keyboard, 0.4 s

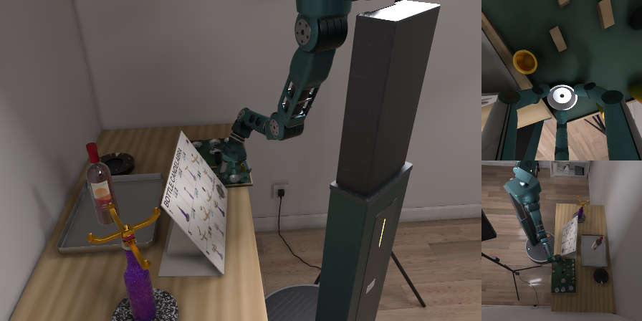R -41 880 1312, 0 100 0, 77 0 64, 44, tips 0 -30 152, 27 16 152, -26 15 152. Base. Camera 901, -1 52 85, 100 2 0

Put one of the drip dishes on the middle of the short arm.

> a3 r31 s8 x15
